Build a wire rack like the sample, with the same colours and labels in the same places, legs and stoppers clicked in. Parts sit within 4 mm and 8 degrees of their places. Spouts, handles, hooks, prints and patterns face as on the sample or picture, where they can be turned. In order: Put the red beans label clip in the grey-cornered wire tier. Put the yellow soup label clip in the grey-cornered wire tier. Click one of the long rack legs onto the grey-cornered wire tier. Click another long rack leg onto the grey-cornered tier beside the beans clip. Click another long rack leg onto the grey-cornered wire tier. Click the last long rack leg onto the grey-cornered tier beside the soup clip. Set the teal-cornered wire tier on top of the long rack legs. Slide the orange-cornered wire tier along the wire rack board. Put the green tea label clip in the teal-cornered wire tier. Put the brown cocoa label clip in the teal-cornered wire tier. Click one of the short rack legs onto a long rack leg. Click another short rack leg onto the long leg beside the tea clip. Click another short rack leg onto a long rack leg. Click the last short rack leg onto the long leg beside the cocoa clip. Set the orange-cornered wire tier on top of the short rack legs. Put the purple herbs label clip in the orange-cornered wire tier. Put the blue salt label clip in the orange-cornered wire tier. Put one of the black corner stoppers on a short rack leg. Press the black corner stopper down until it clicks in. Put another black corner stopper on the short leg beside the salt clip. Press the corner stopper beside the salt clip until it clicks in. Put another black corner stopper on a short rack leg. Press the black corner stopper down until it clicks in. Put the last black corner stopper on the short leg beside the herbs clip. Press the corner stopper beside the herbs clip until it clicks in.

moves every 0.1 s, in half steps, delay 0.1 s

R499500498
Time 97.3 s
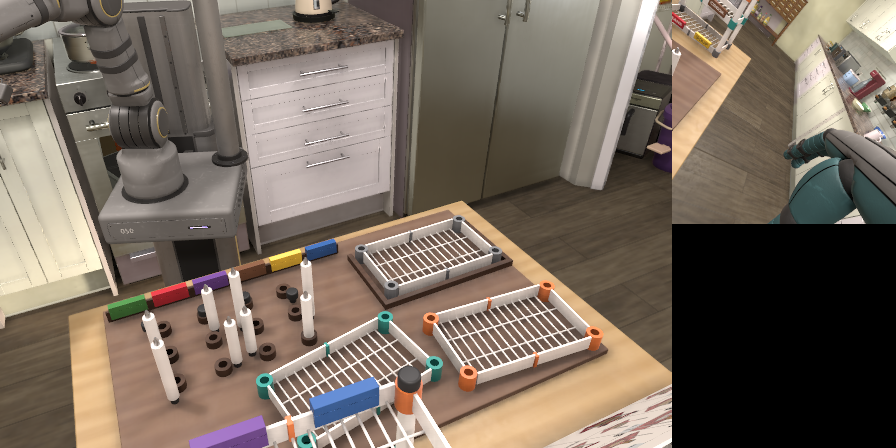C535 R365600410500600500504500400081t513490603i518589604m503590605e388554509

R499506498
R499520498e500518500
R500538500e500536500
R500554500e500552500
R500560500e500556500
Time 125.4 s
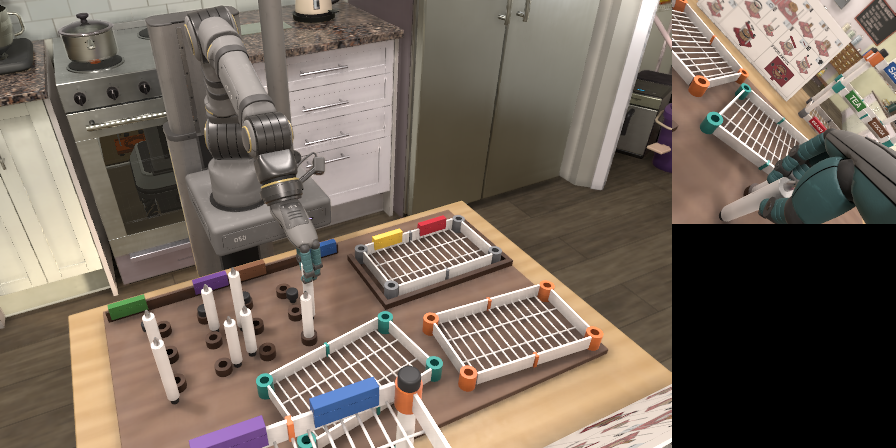C535 R484637414500600499537500407012t513526605i520551606m505550605e441571506

Ri499496498
R500490500
R500472500i499495499
R503450501
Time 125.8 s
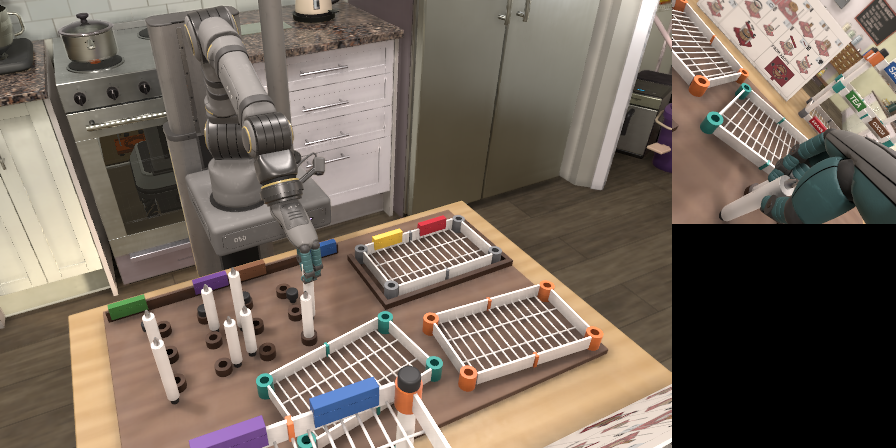C535 R484636414500600500537500407010t513528604i520551605m506550605e441571507

R511432502
R534428512
R565434525500496500500
R595444537500490500500
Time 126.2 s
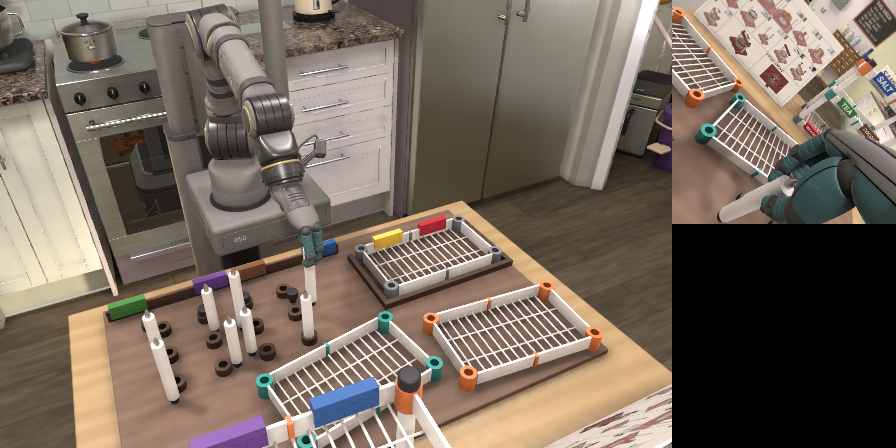C535 R486628414500600499537500407010t513528604i520551605m506550605e441570508

R613456544500482500500
R623464548500474500500
R628474549502468499500
R629480551502464499500
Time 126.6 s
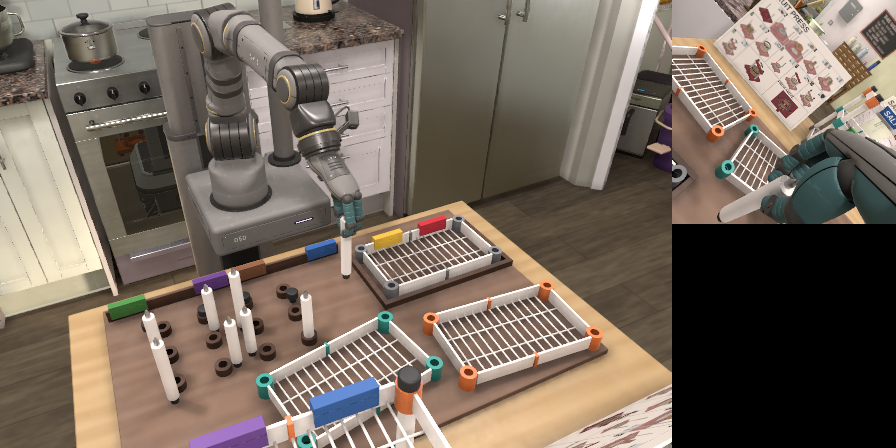C535 R505619422500600499546500411010t513528604i520551605m506550605e445571507

R632484551502462499500
R631488550499462498500e532522461
R632494551499460498500
R629500551499462498500
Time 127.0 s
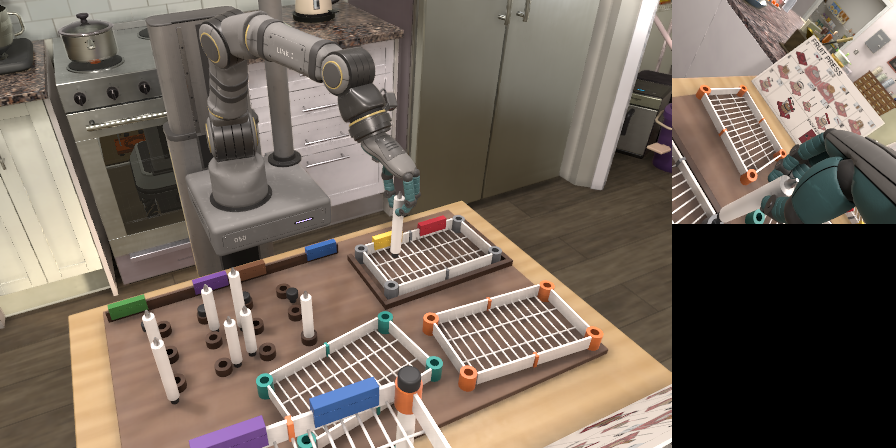C535 R523617430500600500562500421010t513528604i520551605m506550605e449573504

R629506551502462499500
R629512551502464499500
R628518549500468500500
R625528549499474498500
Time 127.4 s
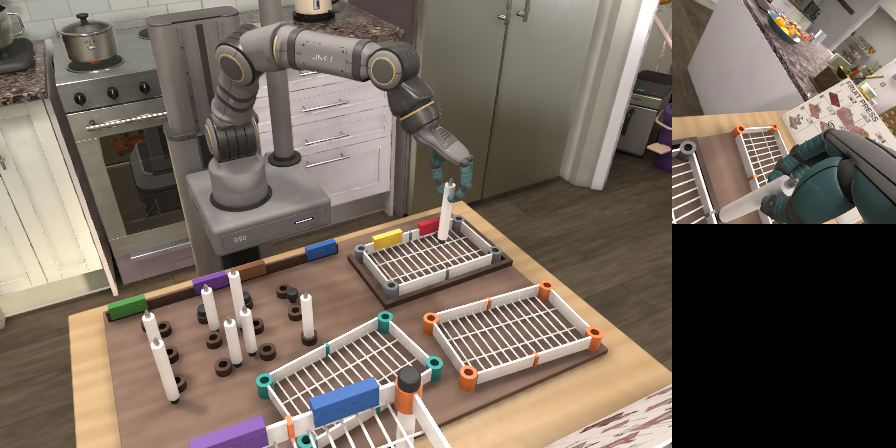C535 R547617439500600500578500438010t513528604i520551605m506550605e461581495

R619538546499482498500
R597546538499488498500t500511497i499494498m499493497
R566550527t500513496i499493498
R536540515t500510497i499495498m499494497
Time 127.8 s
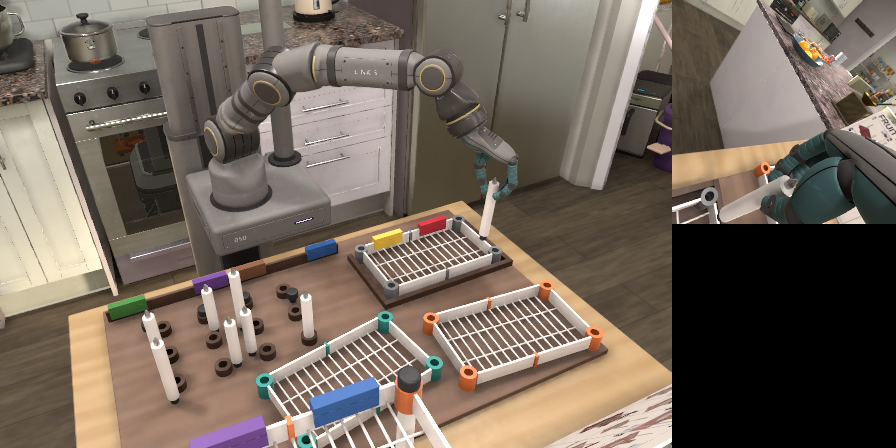C535 R564623446500600500584500446009t513528604i520551605m505549605e472589494

R513524506
R503510501
Rm500495498
hold
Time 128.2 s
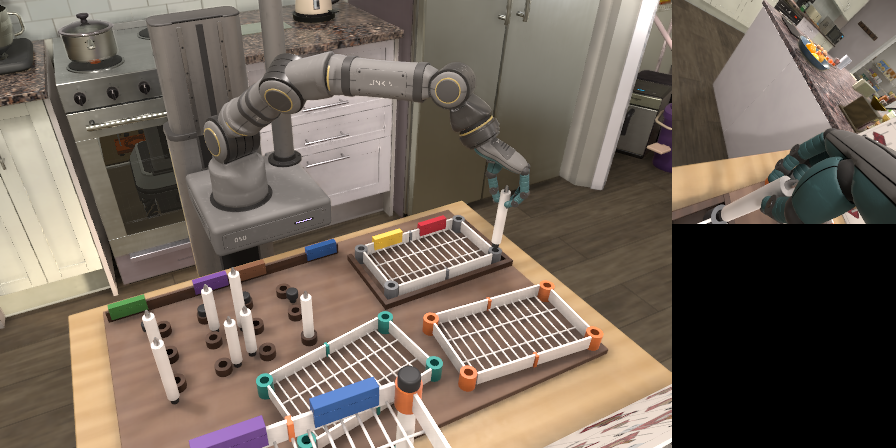C535 R568628448500600500585500447009t513528604i520551605m505549605e475591494

hold
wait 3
R497496499
hold
hold
